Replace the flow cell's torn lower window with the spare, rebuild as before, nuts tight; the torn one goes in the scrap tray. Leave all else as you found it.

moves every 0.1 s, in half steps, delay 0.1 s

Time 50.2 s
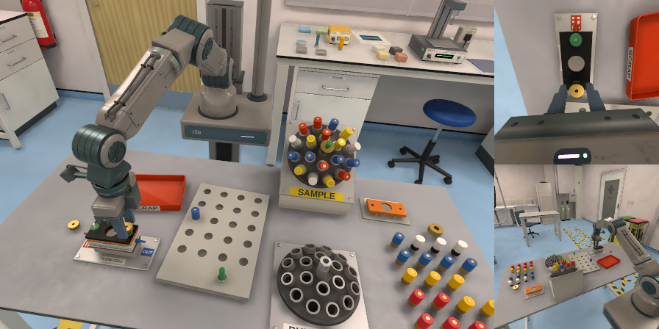C539 R434640358499600500516500599034e465558437

R500500500499626498500
R498500501500626500500
R500500500500618500500
R500500500500576500500
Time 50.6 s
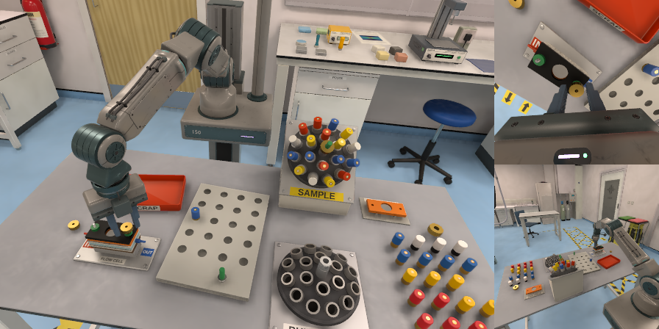C539 R434640358500600500587500549034e469559435

R500500500500522500485
R498500501500456500500
R500500500500404500500
R500500500500378500500
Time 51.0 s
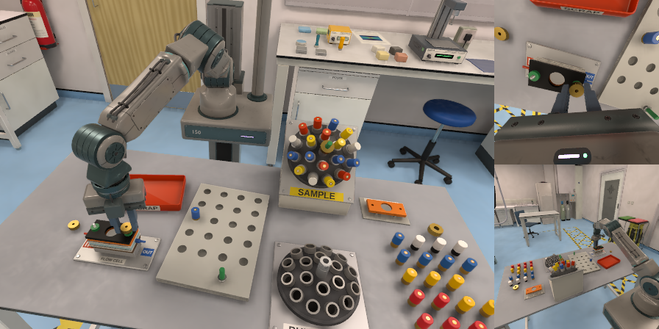C539 R434640358500600500596500530025e471560435

R500500500500374500500
R500500500500374500492
R500500500500374500500
R500500500500374500500
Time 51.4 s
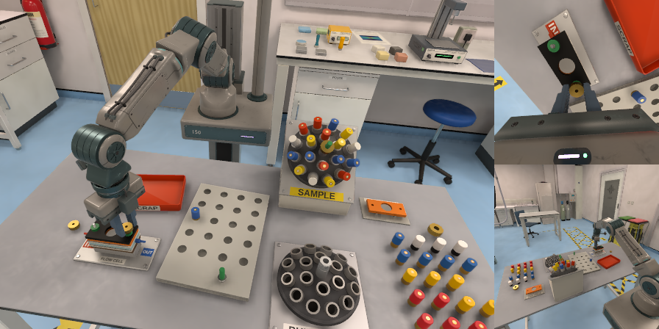C539 R434640358500600500539500592025e466558437

R500500500500372500500
R500500500500372500500
R500500500500374500500
R500500500500374500500
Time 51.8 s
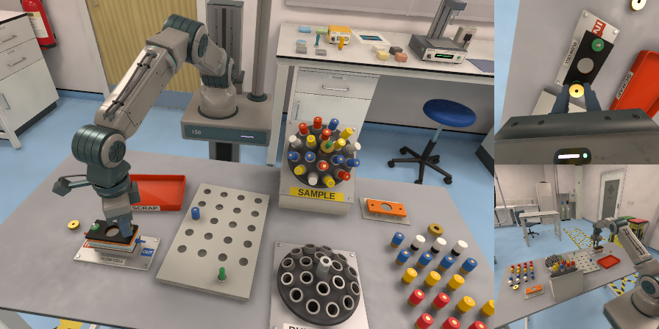C539 R434640358500600501452499588025e460557438

R500500500500374500500
R498500501500374500500
R498500501500374500500
R498500501500372500500
